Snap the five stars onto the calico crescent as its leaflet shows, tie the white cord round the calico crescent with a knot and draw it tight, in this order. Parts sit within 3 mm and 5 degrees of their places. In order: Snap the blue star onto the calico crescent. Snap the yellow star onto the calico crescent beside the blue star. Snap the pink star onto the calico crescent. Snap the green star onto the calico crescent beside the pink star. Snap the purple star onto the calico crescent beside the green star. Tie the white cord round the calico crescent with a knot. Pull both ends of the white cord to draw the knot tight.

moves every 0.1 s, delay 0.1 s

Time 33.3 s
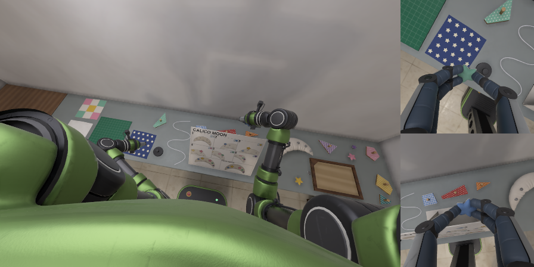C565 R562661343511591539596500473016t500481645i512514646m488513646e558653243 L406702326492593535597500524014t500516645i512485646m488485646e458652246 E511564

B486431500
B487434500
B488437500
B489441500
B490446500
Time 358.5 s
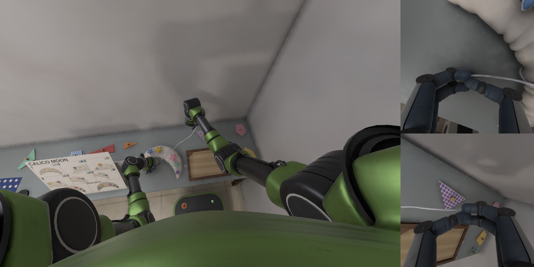C563 R499708378539586532567449555000t500497627i512500629m488501629e529640294 L419745311500600500581500558000t500504626i512497629m488499629e445654232 E492562

hold
hold
hold
hold
R506502494501504505500 L500496499
R512506489502507509500 L500493499
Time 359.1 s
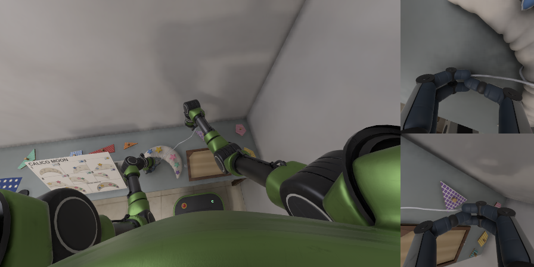C563 R498710378539586532567450555000t500497627i512500629m488501629e529640294 L419745311500600500581500558000t500504626i512497629m488499629e445654232 E492562

R518510484503511514500 L500490498
R520512482504513516500 L500489498
R521513480504514517500 L500489498
R521514480504514517500 L499490498m500511492
R520516480504514517500 L499492499
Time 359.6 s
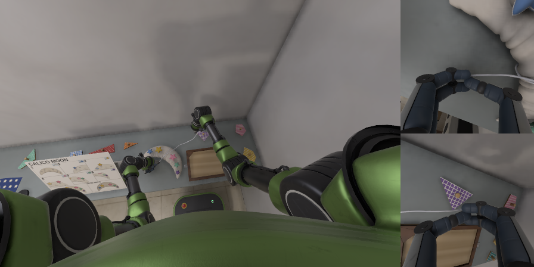C563 R505715372527591531583462541000t500497627i512500629m488501629e538647284 L419741311500600500581500558000t500504626i512497629m488499629e446654231 E492562

R519518480504514517500
R517521480503513516500
R515523481502512515500
R512525482502511514500t500515488
R509527483501509513500
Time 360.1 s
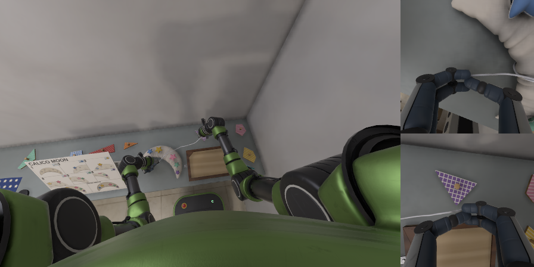C563 R511723364511595531596482523000t500498627i512500629m488501629e546652271 L419740311500600500581500558000t500504626i512497629m488499629e446654231 E492562

R507528484501508512500
R506528486500508511500
R505526487500507510500
R504522489500506509500
R503515492
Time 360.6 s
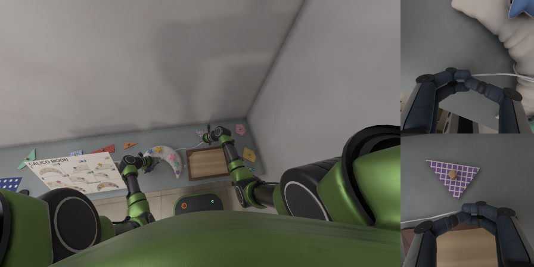C562 R513734359499595530599497511000t500498627i512500629m488501629e549653264 L419740311500600500581500558000t500504626i512497629m488499629e446654231 E492562

hold
hold
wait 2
Rt500480512i500503506m500502506
Ri500517509m500508507
R500499499t500480511i500518509m500509507
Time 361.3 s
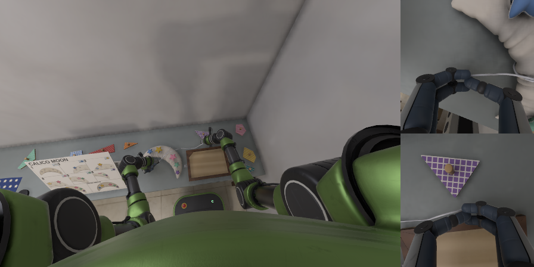C563 R514737357496595531600501509000t500496629i512500631m488500630e550653263 L419740311500600500581500558000t500504626i512497629m488499629e446654231 E492562

Rt500484508i500519508m500510507
Rt500487507i500520506m500507506
Rt500490505i500521504m500506505
Ri500520503m500506505
Ri500515502m500506504
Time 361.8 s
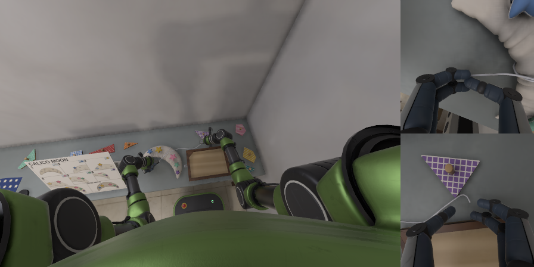C562 R514737357496595531600501509035t500469644i512529643m488513641e550653263 L419740311500600500581500558000t500504626i512497629m488499629e446654231 E492562

Ri500511502m500505504
Ri500508502
hold
hold
Lt500517511i500498505m500499505
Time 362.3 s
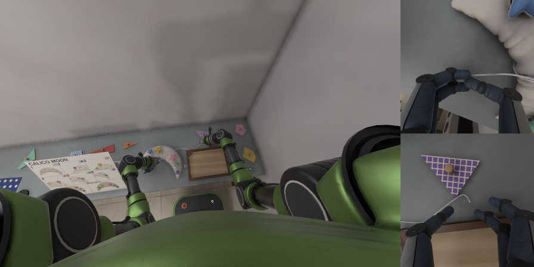C562 R514737357496595531600501509050t500467645i512547646m488520647e550653263 L419740311500600500581500558000t500504626i512497629m488499629e446654231 E492562

Li500483509m500493507
Lt500517511i500482508m500492507
Lt500514508i500481507m500491506
Lt500512507i500480505m500494506
Lt500511506i500481504m500495505
